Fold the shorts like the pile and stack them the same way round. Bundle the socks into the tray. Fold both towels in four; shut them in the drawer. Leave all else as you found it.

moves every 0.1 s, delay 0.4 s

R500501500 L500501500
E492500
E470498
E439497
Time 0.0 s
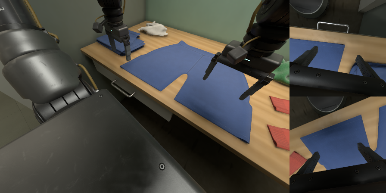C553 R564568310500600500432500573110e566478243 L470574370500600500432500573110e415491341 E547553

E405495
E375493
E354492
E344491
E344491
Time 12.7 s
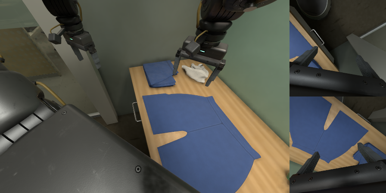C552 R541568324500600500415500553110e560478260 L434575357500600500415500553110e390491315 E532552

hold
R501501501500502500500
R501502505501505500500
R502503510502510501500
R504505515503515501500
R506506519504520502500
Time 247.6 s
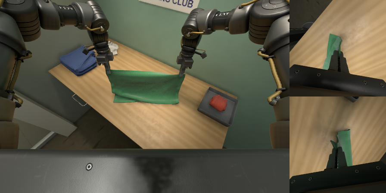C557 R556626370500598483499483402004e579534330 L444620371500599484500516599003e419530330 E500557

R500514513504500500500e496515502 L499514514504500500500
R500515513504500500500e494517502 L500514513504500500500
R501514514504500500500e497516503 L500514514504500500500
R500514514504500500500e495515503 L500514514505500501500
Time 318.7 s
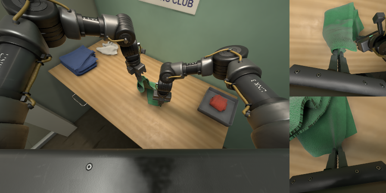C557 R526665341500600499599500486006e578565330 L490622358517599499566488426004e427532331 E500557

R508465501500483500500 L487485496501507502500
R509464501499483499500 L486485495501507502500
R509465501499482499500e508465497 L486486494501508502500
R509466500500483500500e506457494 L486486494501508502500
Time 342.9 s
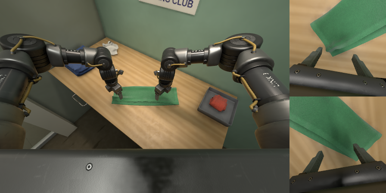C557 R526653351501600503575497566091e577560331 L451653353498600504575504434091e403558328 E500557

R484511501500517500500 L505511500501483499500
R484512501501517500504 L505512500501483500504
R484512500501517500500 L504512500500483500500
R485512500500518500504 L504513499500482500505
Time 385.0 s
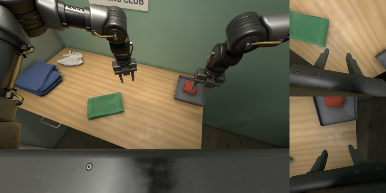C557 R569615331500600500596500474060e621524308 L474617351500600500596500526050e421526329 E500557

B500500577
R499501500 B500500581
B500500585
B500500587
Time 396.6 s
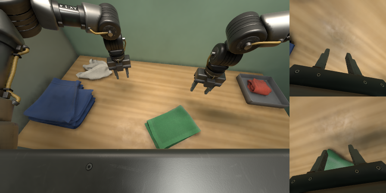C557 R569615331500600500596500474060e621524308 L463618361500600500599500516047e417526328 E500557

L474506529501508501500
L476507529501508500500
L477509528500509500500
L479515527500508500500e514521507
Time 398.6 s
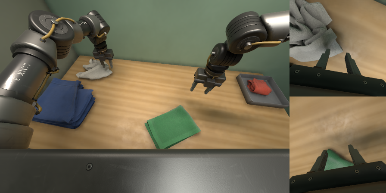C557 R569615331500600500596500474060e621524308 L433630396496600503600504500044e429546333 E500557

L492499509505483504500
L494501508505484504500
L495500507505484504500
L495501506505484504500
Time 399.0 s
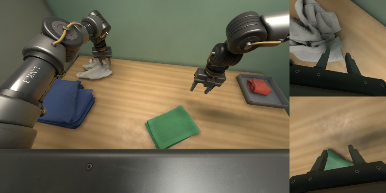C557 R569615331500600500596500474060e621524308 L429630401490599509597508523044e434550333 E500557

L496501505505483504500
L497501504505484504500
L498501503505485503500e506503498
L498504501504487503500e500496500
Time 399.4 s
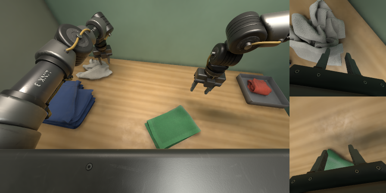C557 R569615331500600500596500474060e621524308 L427630404482598512589510545044e440555333 E500557

L499510499503492502500e492492501
L500515498e491495501
L500511499e494498502
hold
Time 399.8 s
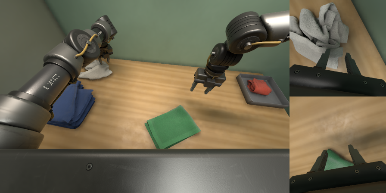C557 R569615331500600500596500474060e621524308 L426630405475596514576511564044e442556332 E500557

L501501500
hold
hold
hold
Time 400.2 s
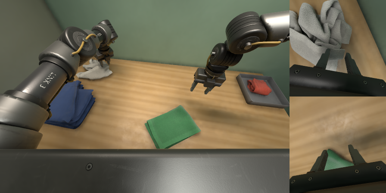C557 R569615331500600500596500474060e621524308 L426634405474595514574510566044e440555333 E500557

hold
L500503501502500502500
L500505502504501504500e497502500
L499506502505501505500e494502500
L499507501504500504500e493501499
L499506501504500504500e491499499
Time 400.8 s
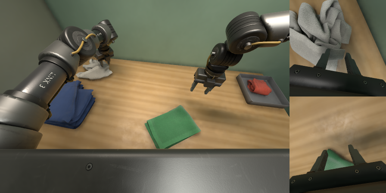C557 R569615331500600500596500474060e621524308 L426634405473595515574510566044e440555333 E500557

L500506500504501503500e491500500
L500505500503501502497e493502501
L500507500501500501508
L500510499
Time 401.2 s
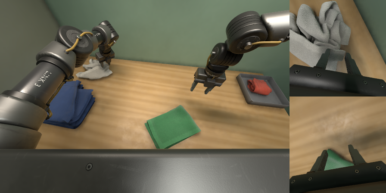C557 R569614330500600500596500474060e621523308 L426635406468592521574511566044e437554333 E500557

L500507500
L500507500
L500508500
L500508500
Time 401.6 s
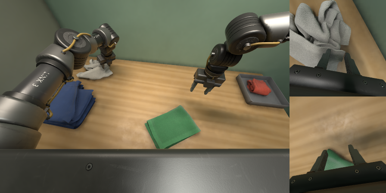C557 R569615331500600500596500474060e621524308 L426639406466591524575511566042e437558333 E500557

L500509500
L500500500
hold
L500500501
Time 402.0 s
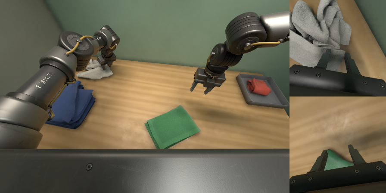C557 R569615331500600500596500474060e621524309 L426641406465591524574511566042e438559333 E500557

hold
hold
hold
hold
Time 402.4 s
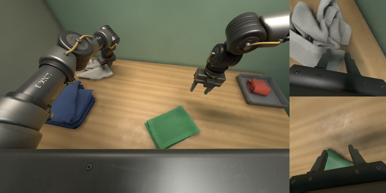C557 R569615331500600500596500474060e621524308 L426640406466591523574511566042e438559333 E500557

Le499505499
Le501509498
Le502510498
Le502508498
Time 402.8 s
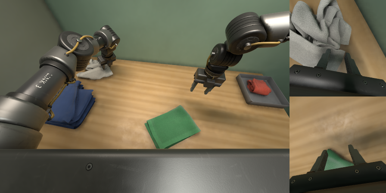C557 R569615331500600500596500474060e621524308 L426640406466591523574511566042e438559333 E500557

hold
Le500505498
hold
Le494505499
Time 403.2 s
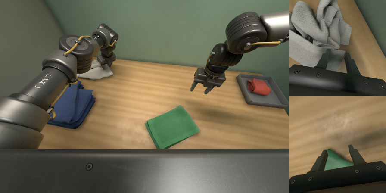C557 R569615331500600500596500474060e621524308 L426640406466591523575511566042e438562332 E500557

hold
Le487504500
hold
L499502500e484507499
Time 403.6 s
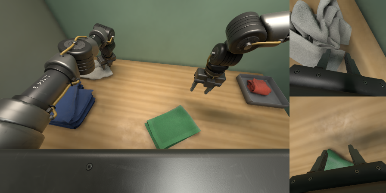C557 R569615331500600500596500474060e621524308 L426640406466591524575511566042e438563332 E500557

Le485509499
Le483511498
Le486511498
Le486514497
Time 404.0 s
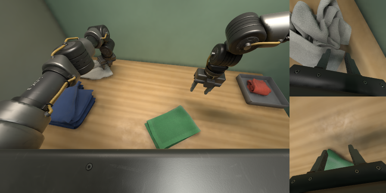C557 R569615331500600500596500474060e621524308 L426641406466591523575511566042e434565332 E500557

Le488516496
L499502500500500501503e490516496
L500502500500501504500e499509498
L500503501500501507500
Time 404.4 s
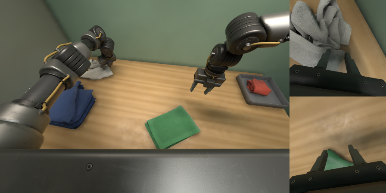C557 R569615331500600500596500474060e621524308 L426641406466591523575511566042e429570331 E500557

L501502501500501510500
L500503500500501511500
L500503500499501510500
L499503500499501508497
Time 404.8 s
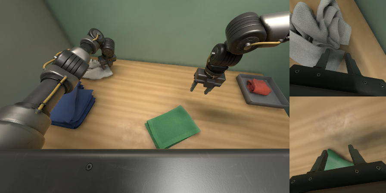C557 R569615331500600500596500474060e621524308 L426641406461589524575515565045e428573330 E500557

hold
L499501499500500502493
L498501499
L498500499500500500495
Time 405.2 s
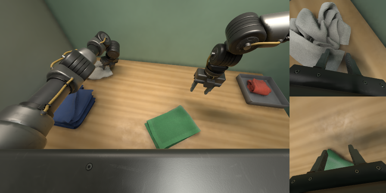C557 R569615331500600500596500474060e621524308 L426641406450583523572526564045e434573330 E500557

L497500499
L498500498500500499495
L498501498
L498500498500501500496
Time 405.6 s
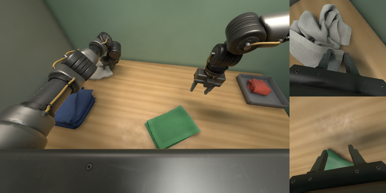C557 R569615331500600500596500474060e621524308 L426641405448582523572528564033e434574330 E500557

hold
L498500499500500500496
L498500498
L498500498500500500496
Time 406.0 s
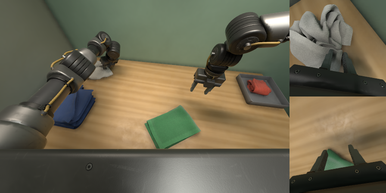C557 R569615331500600500596500474060e621524308 L425641405449583523572527563024e432574330 E500557

L498500498
L497500498500500500495
hold
L498500498500500500494
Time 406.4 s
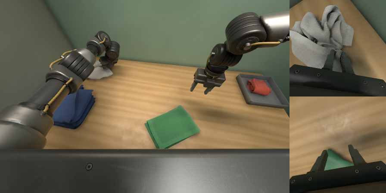C557 R569615331500600500596500474060e621524308 L424640404449583523572527563017e431574330 E500557

L498500498
L498500498
hold
L499500499
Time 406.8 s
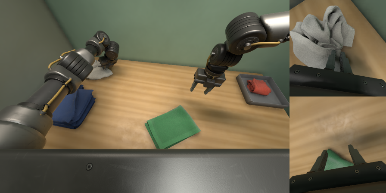C557 R569615331500600500596500474060e621524308 L424640403449583523573527563013e430575330 E500557

hold
hold
hold
hold
hold
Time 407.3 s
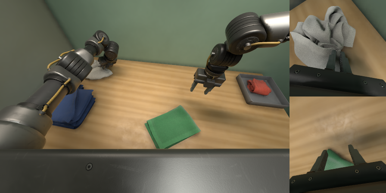C557 R569615331500600500596500474060e621524308 L423640403449583523573527563013e429575330 E500557

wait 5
L499501499
hold
hold
hold
hold
Le505493502
Le509487504
Le512485504
Le513487503
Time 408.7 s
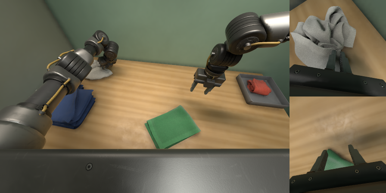C557 R569615331500600500596500474060e621524308 L423640403449583523573527563013e429575330 E500557

Le515488502
Le514490502
Le514492501
Le511494501
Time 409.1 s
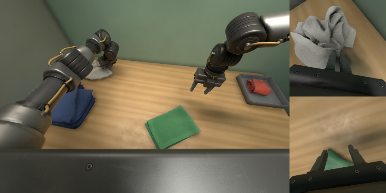C557 R569615331500600500596500474060e621524308 L423640403449582523573527563013e433570331 E500557

Le510495501
Le512496500
hold
Le508497500
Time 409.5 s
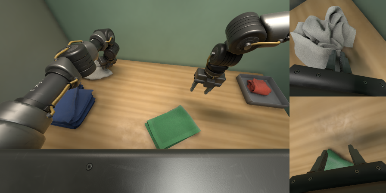C557 R569615331500600500596500474060e621524308 L423640403449583523572527563013e438566332 E500557

hold
Le506495500
hold
L499497499500500499500
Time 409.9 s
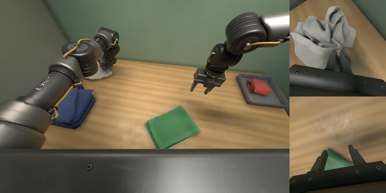C557 R569615331500600500596500474060e621524308 L423640403449583523572527563013e441565332 E500557

L500492498501500498500
L500486497501499497500e480477503
L502480496501499496500
L503477495501499495500
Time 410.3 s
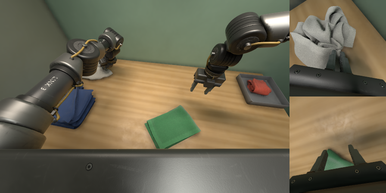C557 R569615331500600500596500474060e621524308 L423639403449583523573527563013e442563332 E500557

L504477494501500495500
L504478492501500495500
L505479491501499495500e482474498
L506479490501499494500e484470497
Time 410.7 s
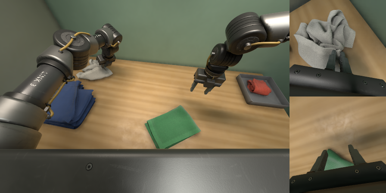C557 R569615331500600500596500474060e621524308 L423633401452584524573523564013e433553333 E500557

L506480489500499495500e485471495
L507480487500500495500e483474494
L507481486501500495500e485474494
L506484488501500495490e488476494
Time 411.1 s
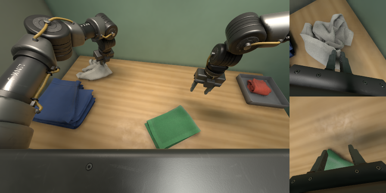C557 R569615331500600500596500474060e621524308 L425624398458587526574516565013e424543332 E500557

L505488491500499496500e492483495
L503495495e496492497
L501499498500500499494
L500501500500500500494
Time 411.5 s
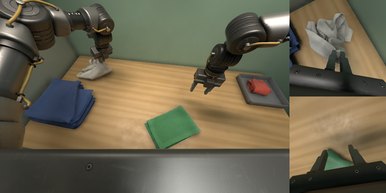C557 R569615331500600500596500474060e621524308 L428615393464589527575510565012e418532330 E500557

L500501500500500500494
hold
hold
hold
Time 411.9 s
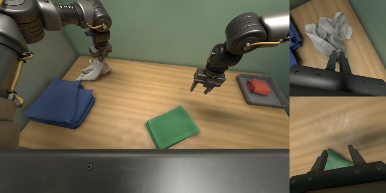C557 R569615331500600500596500474060e621524308 L429613391467590527575508566011e416530329 E500557

L502494498500500499500e501491498
L506486496500500498500e502481495
L512474494500500497500e503475493
L516467493500500496500e506469491
L517463493499500496500e506469490
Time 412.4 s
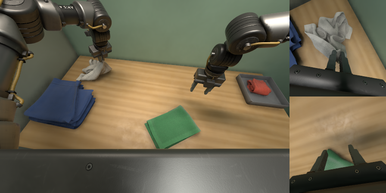C557 R569615331500600500596500474060e621524308 L429613391467590527575508566011e417529329 E500557

L517463493499500496500e508470489
L519463493499499495500e509470488
L519463492499499496500e509473488
L519463491499500497500e511474488
